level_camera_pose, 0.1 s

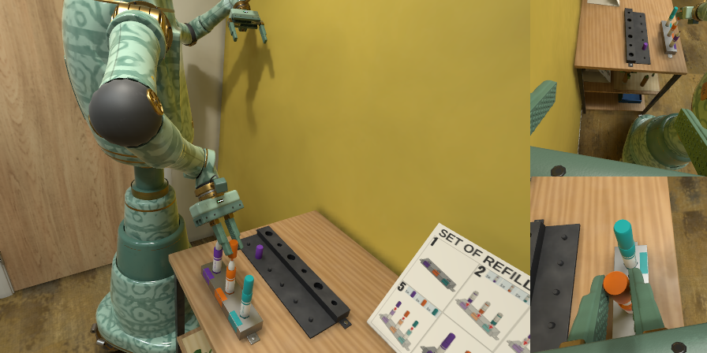R -16 464 525, 48 71 -52, -73 -1 -69, 20. L -48 72 1250, 33 64 -69, -91 3 -41, 110. Base. Camera 636, 6 46 88, 99 -12 0
R496616381548571448427499431020 L488518563533564431409503459110 B500500500

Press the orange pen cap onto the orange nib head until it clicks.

R496619381548571449427499431000
